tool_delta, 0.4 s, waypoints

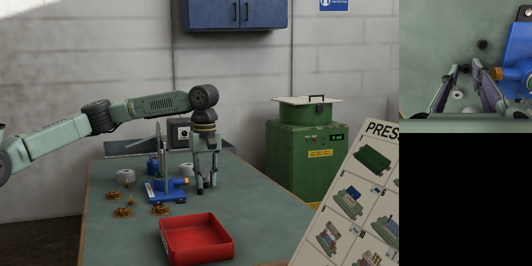R 8 349 1126, 0 100 0, -97 0 -24, 28. Base. Camera 370, -1 18 98, 100 3 0

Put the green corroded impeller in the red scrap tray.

R500500492500500500506 B500500500
